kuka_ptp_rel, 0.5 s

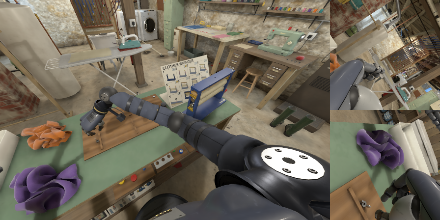R joints 59 1 -53 73 72 -75 -67, 548 139 116, 30 17 -94, -42 91 3, 7, tips 15 31 124, 16 63 125, 6 44 74, -10 40 66, -21 39 60. L joints -22 14 42 138 81 -37 56, 414 341 290, 67 -72 17, -73 -68 -3, 96, tips 15 12 123, 21 -106 124, 4 -106 125, -13 -107 122, -28 -104 102. Torso joints 650. Base. Head -26 46. Camera 123 -34 583, 63 -30 -72, -43 -90 0

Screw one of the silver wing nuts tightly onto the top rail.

R: PTP_REL {A1 1.76, A2 -2.31, A3 -7.74, A4 -6.93, A5 3.32, A6 7.19, A7 -5.29}
L: PTP_REL {A1 -0.01, A2 0.03, A3 0.05, A4 -0.07, A5 0.13, A6 0.00, A7 -0.07}
